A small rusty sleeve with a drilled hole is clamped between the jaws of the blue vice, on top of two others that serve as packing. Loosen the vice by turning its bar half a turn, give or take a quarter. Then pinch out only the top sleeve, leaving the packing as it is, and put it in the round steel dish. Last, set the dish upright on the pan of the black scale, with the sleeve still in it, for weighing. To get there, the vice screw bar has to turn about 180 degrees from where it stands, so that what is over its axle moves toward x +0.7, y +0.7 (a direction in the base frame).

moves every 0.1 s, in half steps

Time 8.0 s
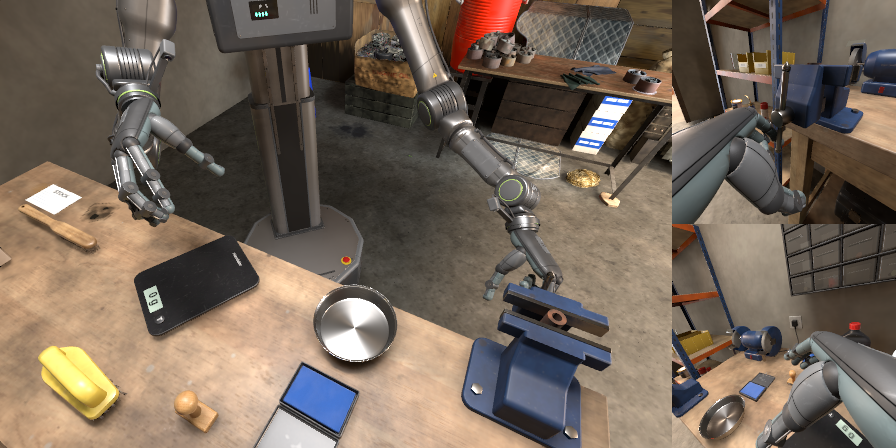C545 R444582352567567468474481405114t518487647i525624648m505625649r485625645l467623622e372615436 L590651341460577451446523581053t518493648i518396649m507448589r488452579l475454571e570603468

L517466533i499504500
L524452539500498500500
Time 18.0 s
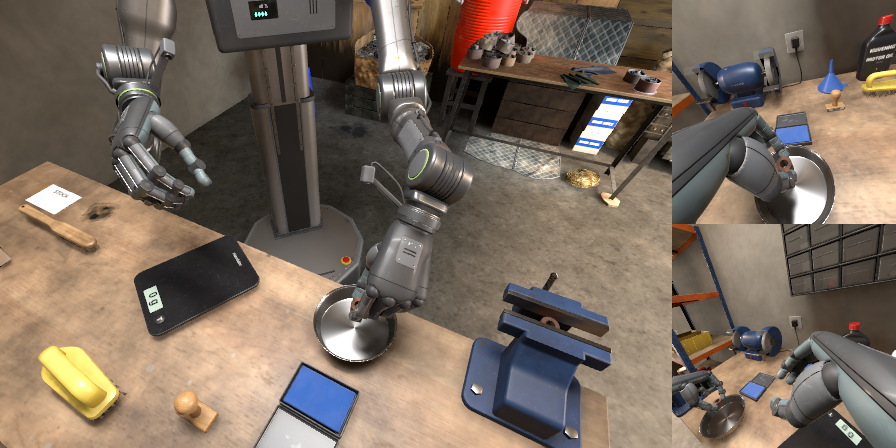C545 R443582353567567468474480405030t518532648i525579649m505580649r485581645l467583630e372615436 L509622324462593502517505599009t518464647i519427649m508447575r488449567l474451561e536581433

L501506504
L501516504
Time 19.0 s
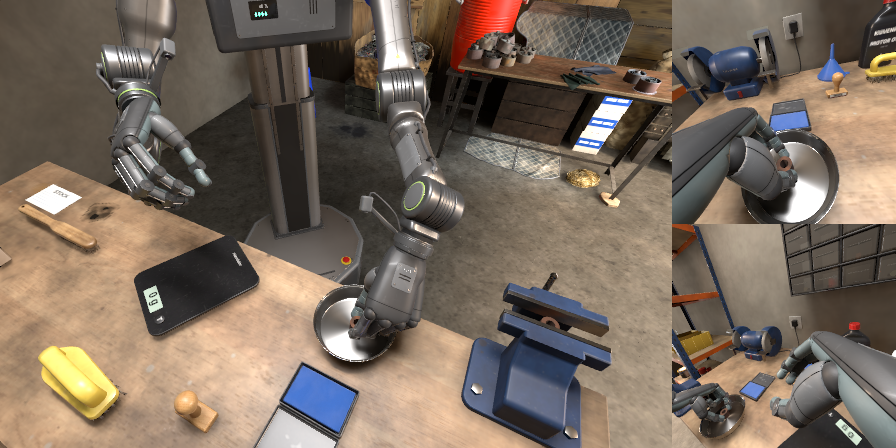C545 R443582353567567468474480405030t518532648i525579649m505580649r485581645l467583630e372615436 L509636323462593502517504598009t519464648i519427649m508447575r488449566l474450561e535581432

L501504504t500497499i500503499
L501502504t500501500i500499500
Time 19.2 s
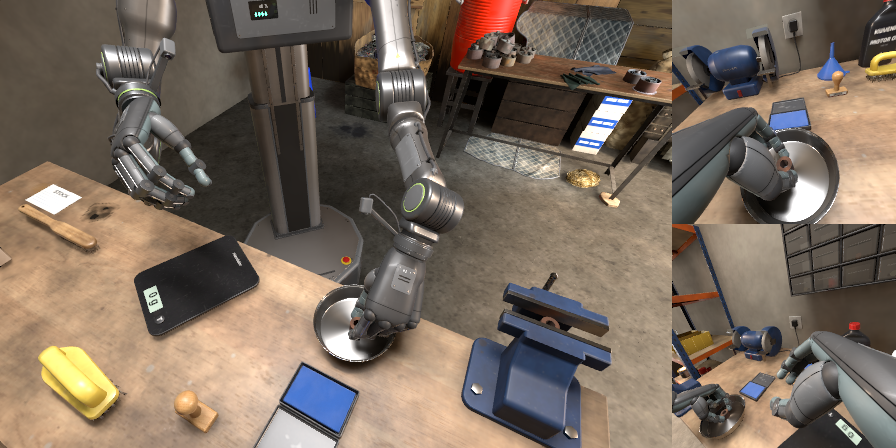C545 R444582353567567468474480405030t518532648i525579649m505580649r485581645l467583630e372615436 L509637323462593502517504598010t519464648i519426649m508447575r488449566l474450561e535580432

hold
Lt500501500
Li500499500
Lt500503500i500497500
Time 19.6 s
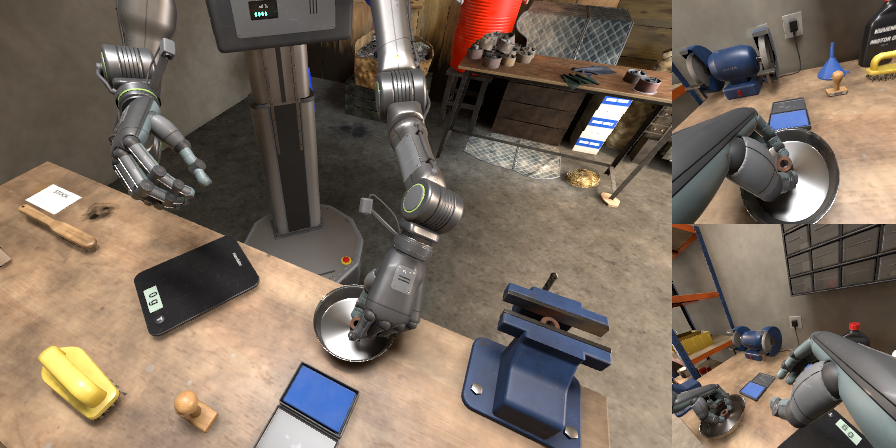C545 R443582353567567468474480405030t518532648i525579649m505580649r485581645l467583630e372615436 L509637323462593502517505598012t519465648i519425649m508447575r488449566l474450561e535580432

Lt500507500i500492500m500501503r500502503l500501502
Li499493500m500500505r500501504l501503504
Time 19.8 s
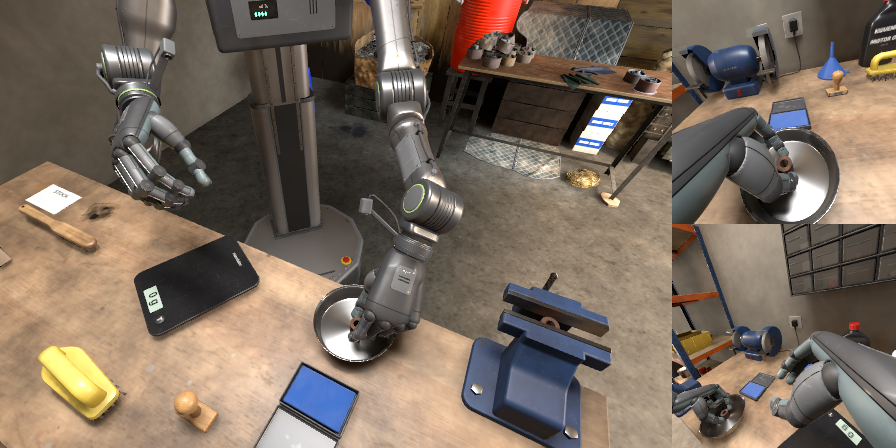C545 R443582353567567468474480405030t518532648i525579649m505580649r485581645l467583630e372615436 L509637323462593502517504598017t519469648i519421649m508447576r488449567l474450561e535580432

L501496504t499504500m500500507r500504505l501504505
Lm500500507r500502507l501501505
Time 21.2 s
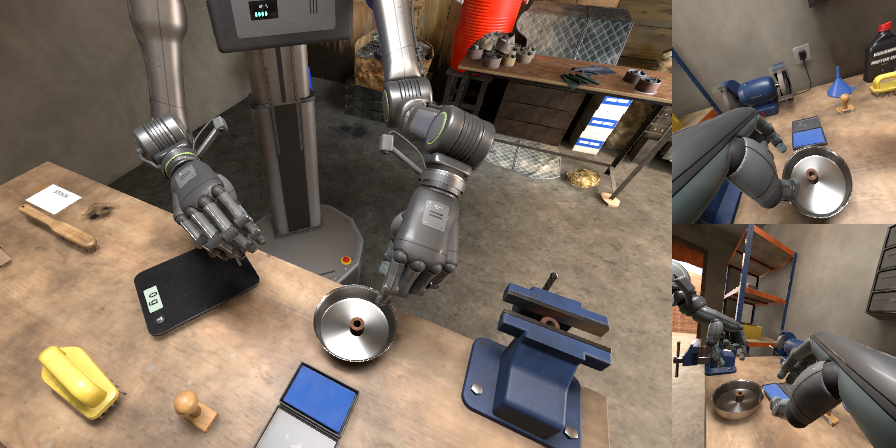C545 R466602344562573471524448418030t518532648i525579649m505580649r485581645l467583630e391622443 L520610327470595492516514598029t518477648i518412649m507448588r489452579l475453570e541589439

R577564476465458525500 L602450550452496464500
R576564477465458525500 L609454555449496461500i500498500
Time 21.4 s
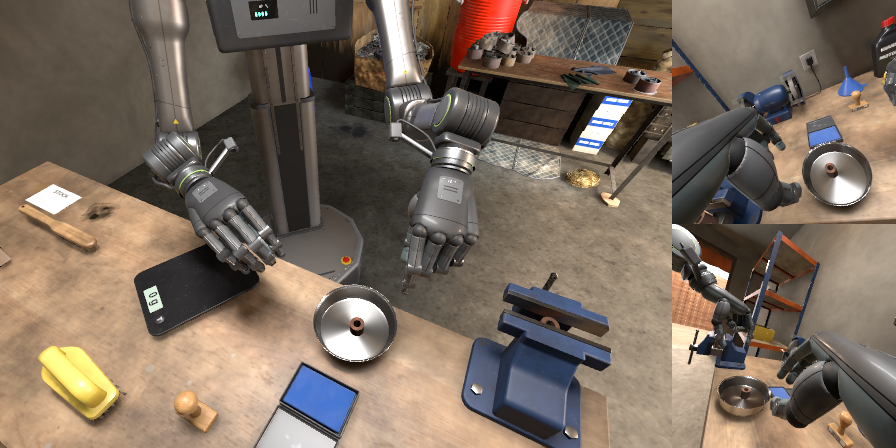C545 R472608342559575470537442428030t518532648i525579649m505580649r485581645l467583630e396622442 L529605330479596479517525595037t518482648i518406649m507448588r489452579l475453570e543595445

R572562478466460523500 L609456553449496461500
R563554480469466520500 L604460549450496464500
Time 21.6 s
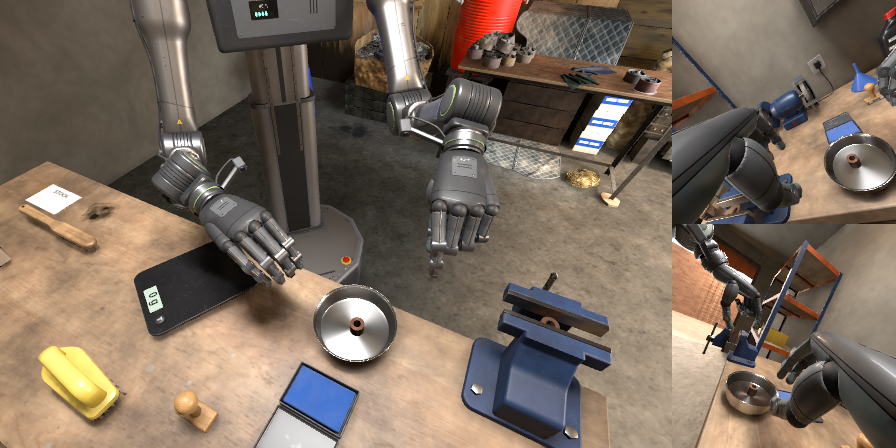C545 R481615339557577470554438443030t518532648i525579649m505580649r485581645l467583630e400621439 L541600335493591460520541589038t518483648i518405649m507448588r489452579l475453570e547601453

R553542485476472516500 L591466543456496467500
R536530490484480512500 L567474533468496475500
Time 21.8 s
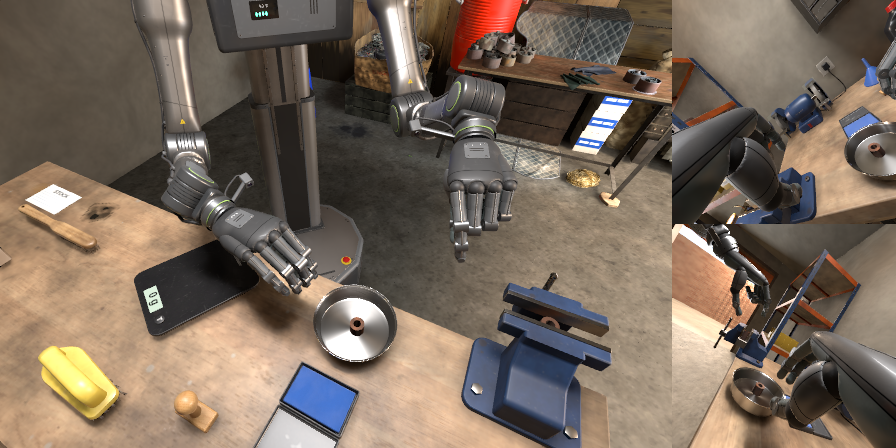C545 R486620337555577469562437454030t518532648i525579649m505580649r485581645l467583630e403620436 L550597338503585447524551583038t518483648i518405649m507448588r489452579l475453570e550606460

R523518494489486509500 L545482522478498483500
R511510497 L522490511488498490500
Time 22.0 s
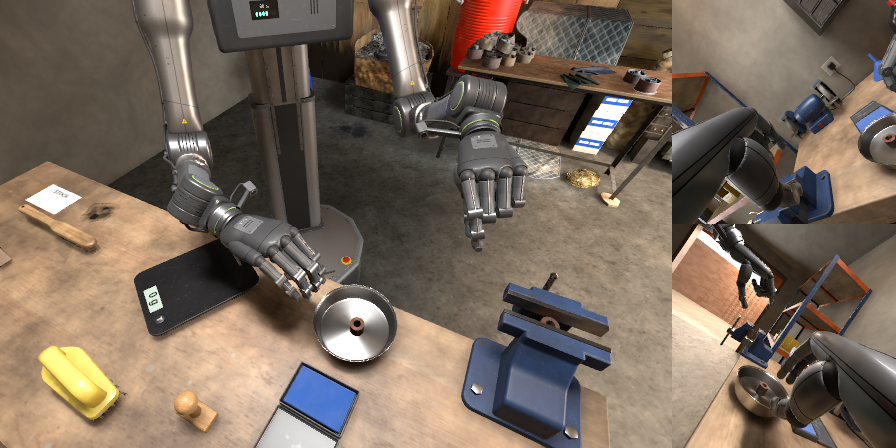C545 R488622336555578468566437459030t518532648i525579649m505580649r485581645l467583630e404619434 L555595339508580441526555579038t518483648i518405649m507448588r489452579l475453570e552608464

hold
hold
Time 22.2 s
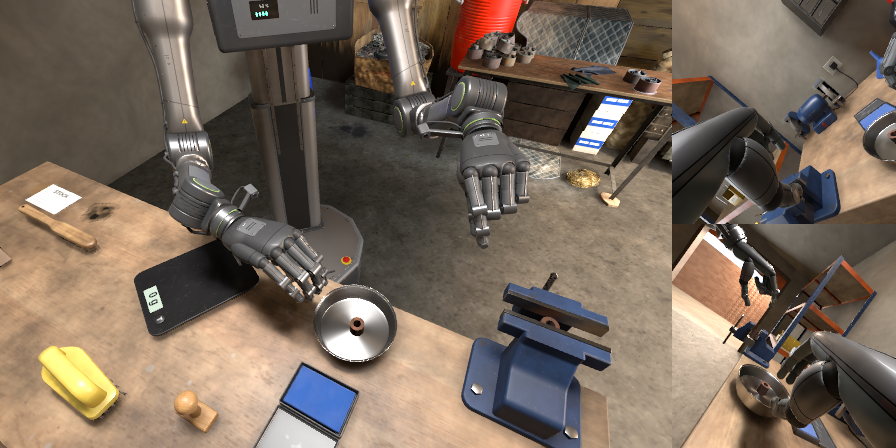C545 R489623336554578468567437461030t518532648i525579649m505580649r485581645l467583630e405619434 L557595340510579439527557578038t518483648i518405649m507448588r489452579l475453570e553609465

hold
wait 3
L500498500
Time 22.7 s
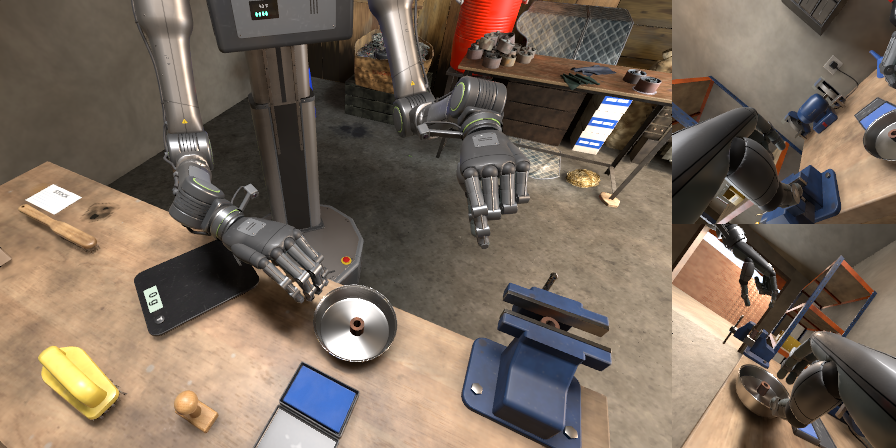C545 R489623336554578468567437461030t518532648i525579649m505580649r485581645l467583630e405619434 L557595340510579439527557578038t518483648i518405649m507448588r489452579l475453570e553609465

hold
hold
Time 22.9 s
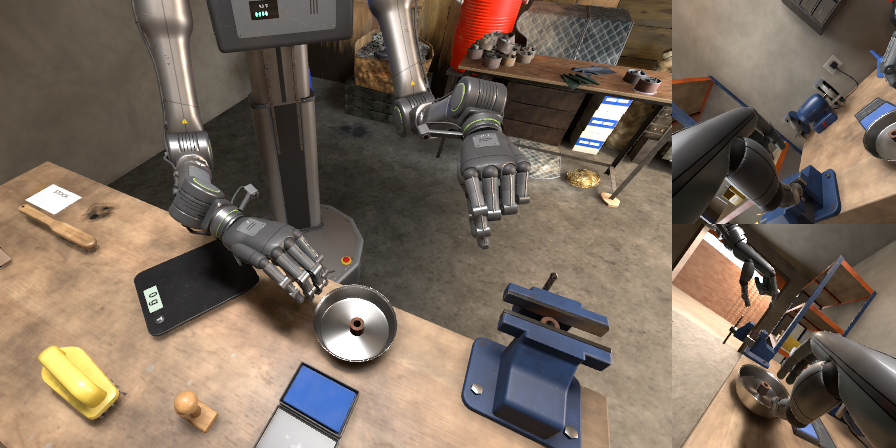C545 R489623336554578468567437461030t518532648i525579649m505580649r485581645l467583630e405619434 L557595339510579439527557578038t518483648i518405649m507448588r489452579l475453570e553608465

hold
R499504502
R502510501
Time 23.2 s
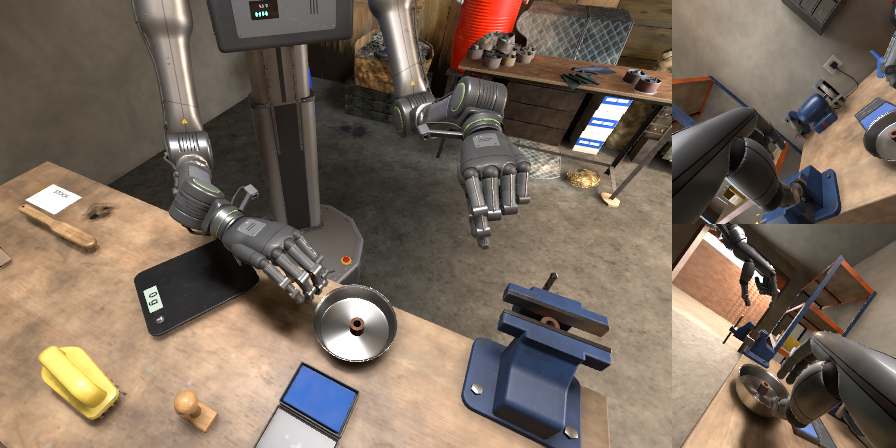C545 R489623336554578468567437461030t518532648i525579649m505580649r485581645l467583630e405619434 L557595339510579439527557578038t518483648i518405649m507448588r489452579l475453570e553608465

R506522500
R509532499
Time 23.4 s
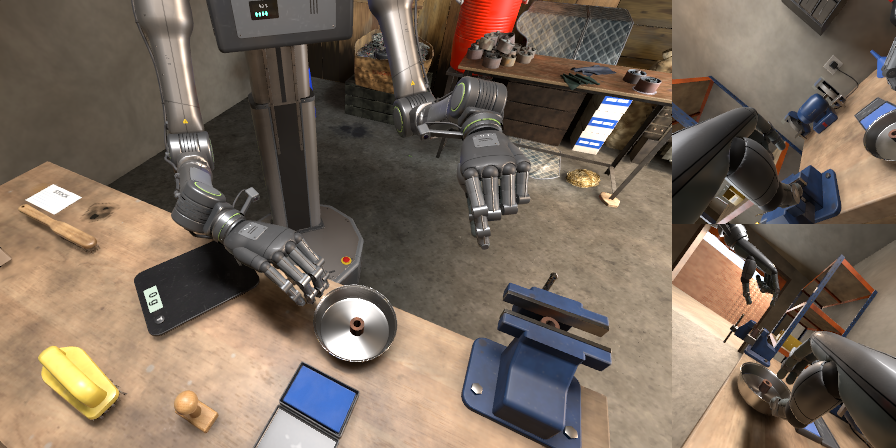C545 R489625336554578468567437461030t518532648i525579649m505580649r485581645l467583630e405619434 L557595339510579439527557578038t518483648i518405649m507448588r489452579l475453570e553608465

R511540497
R512540495
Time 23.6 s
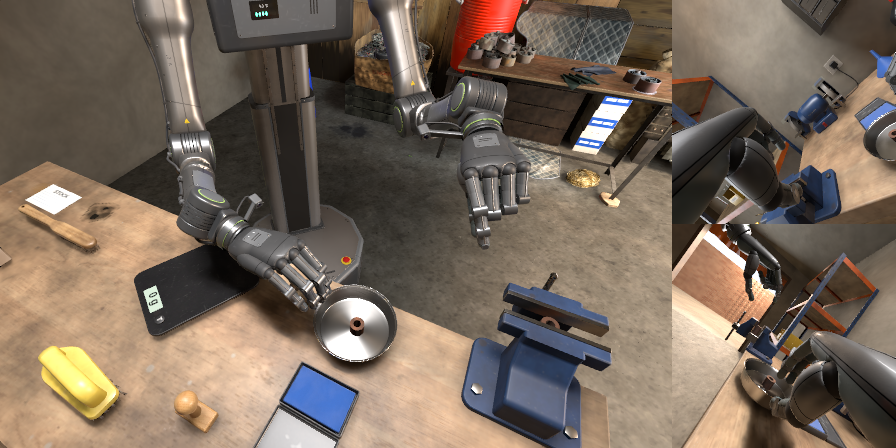C545 R490628335554578468567437461030t518532648i525579649m505580649r485581645l467583630e406619434 L557595339510579439527557578038t518483648i518405649m507448588r489452579l475453570e553608465

R512536495
R510530495
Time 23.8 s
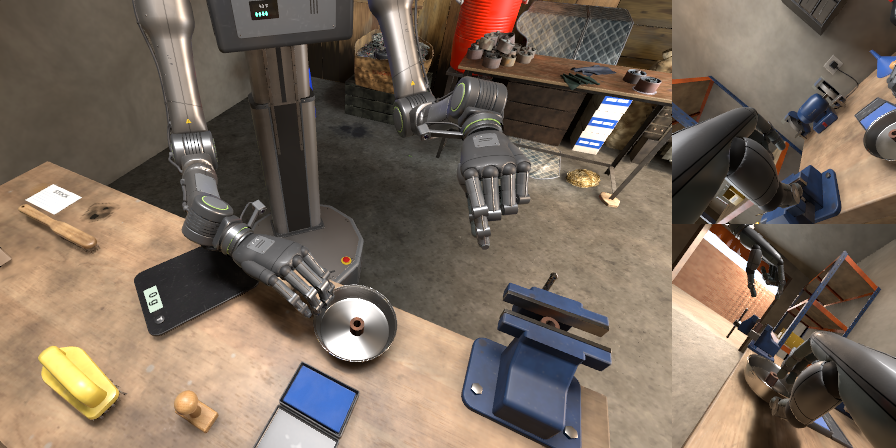C545 R492633334554578468567437461030t518532648i525579649m505580649r485581645l467583630e408619434 L557595339510579439527557578038t518483648i518405649m507448588r489452579l475453570e553608465

R509526497
R509522497
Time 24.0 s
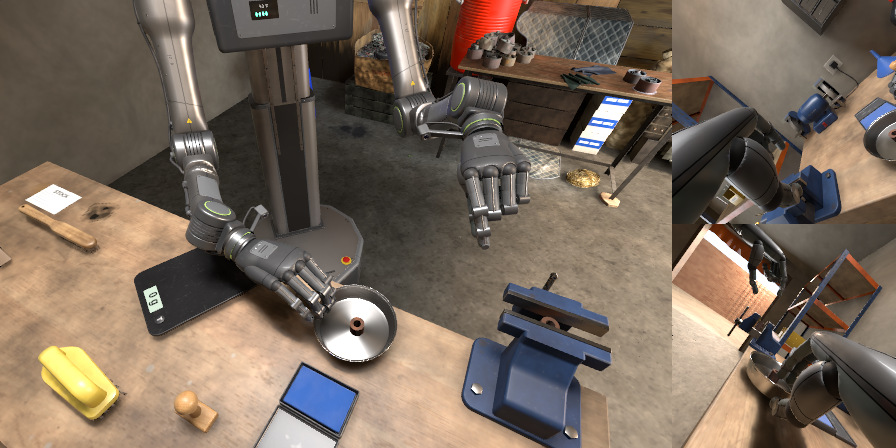C545 R492635334554578468567437461030t518532648i525579649m505580649r485581645l467583630e408619434 L557595339510579439527557578038t518483648i518405649m507448588r489452579l475453570e553608465

R507516498
R504510499
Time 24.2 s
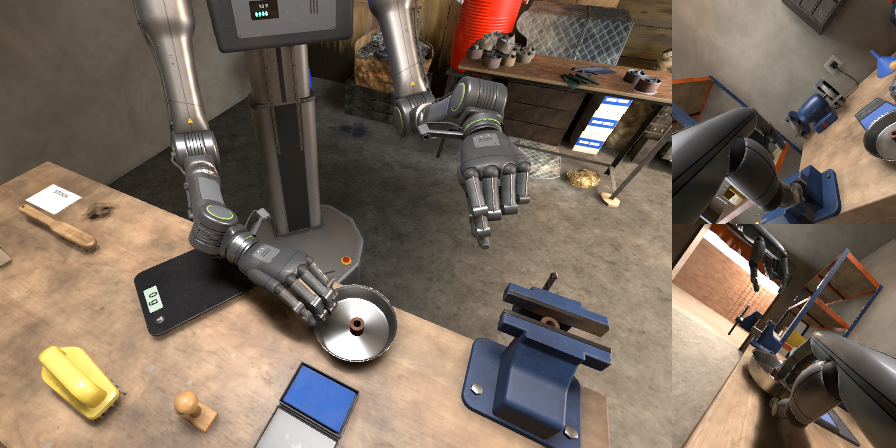C545 R493637333554578468567437460030t518532648i525579649m505580649r485581645l467583630e409618434 L557595339510579439527557578038t518483648i518405649m507448588r489452579l475453570e553608465

hold
hold
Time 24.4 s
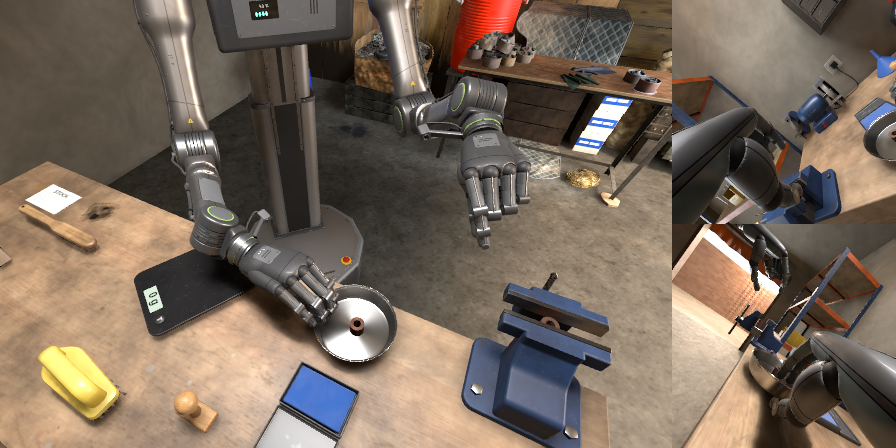C545 R493637333554578468567437461030t518532648i525579649m505580649r485581645l467583630e409618434 L557595340510579439527557578038t518483648i518405649m507448588r489452579l475453570e553608465

hold
Rt500502500i500496500m500497500r500496500l500496500
Rt500504500i500495500m500495500r500495500l500495500
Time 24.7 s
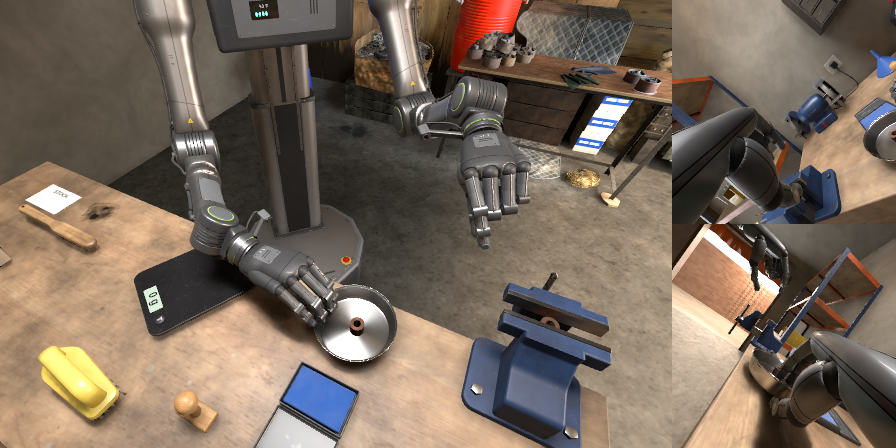C545 R493637333554578468567437461027t518533648i525577649m505578649r485578645l467581630e410618434 L557595340510579439527557578038t518483648i518405649m507448588r489452579l475453570e553608465

Ri500494500r500495500l500495500
Rt500503500i500494500m500495500r500495500l500495500
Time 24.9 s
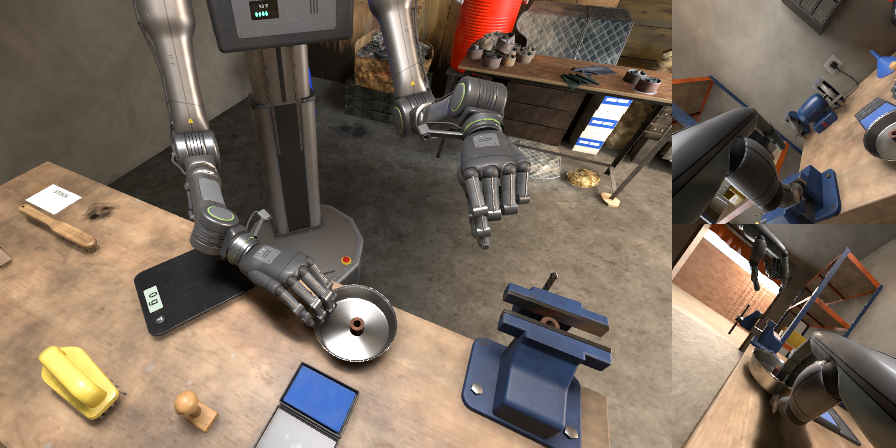C545 R493637333554578468567437461021t518535648i525574649m505575649r485575645l467578630e410618434 L557595340510579439527557578038t518483648i518405649m507448588r489452579l475453570e553608465

Rt500503500i500494500m500495500r500495500l500495500
Rt500503500i500494500m500495500r500495500l500494500
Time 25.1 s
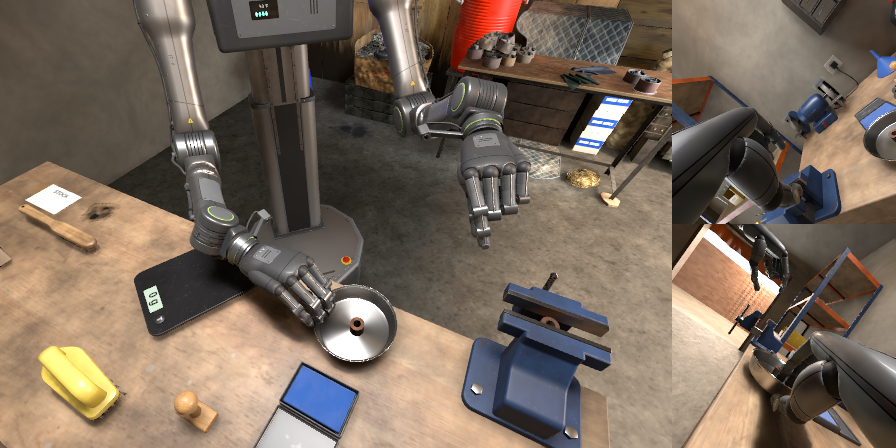C545 R493637333554578468567437461017t518536648i525571649m505573649r485573645l467575630e410618434 L557595340510579439527557578038t518483648i518405649m507448588r489452579l475453570e553608465

Rt500503500i500494500m500495500r500500499l500494500
R499498502t500503500i500494499m500495500r500501499l500494500
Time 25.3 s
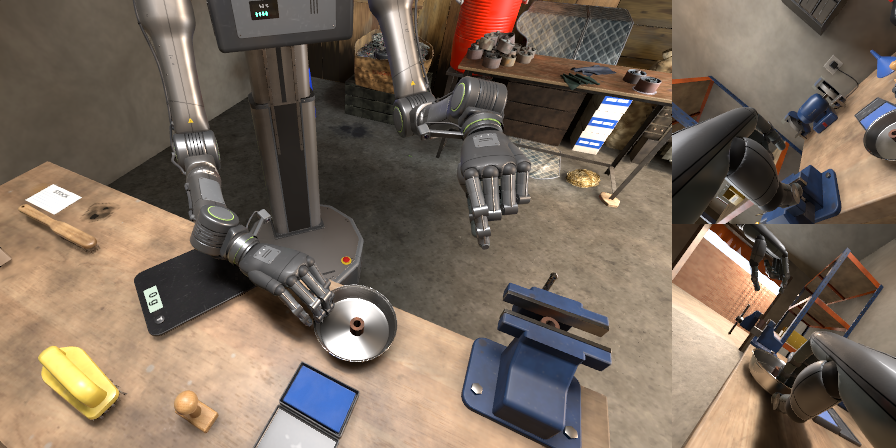C545 R493637333554578468567437461011t518539648i525566650m505569649r485573645l467570630e410618434 L557595340510579439527557578038t518483648i518405649m507448588r489452579l475453570e553608465

Rt500504500i500494499m500495500l500494500
Rt500504500i500499500m500495500l500495500
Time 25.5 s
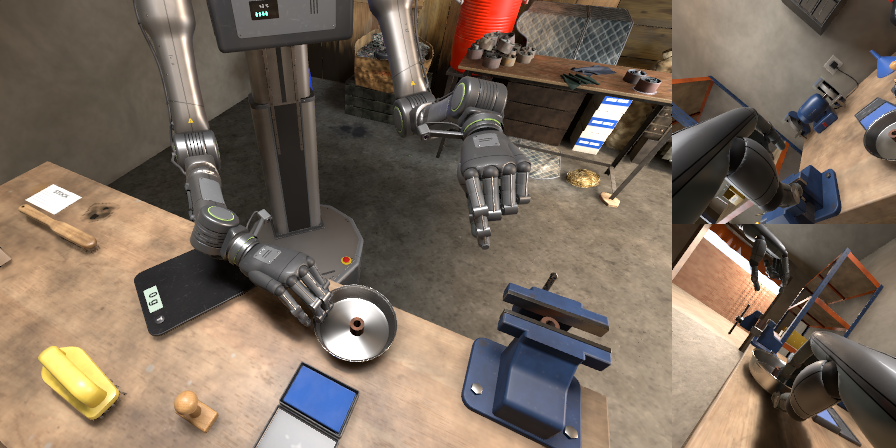C545 R494637333554578468567437461006t518541648i525564649m505566649r485574644l467566630e410618434 L557595339510579439527557578038t518483648i518405649m507448588r489452579l475453570e553608465

Rt500504500m500495500
Rt500504501m500500499
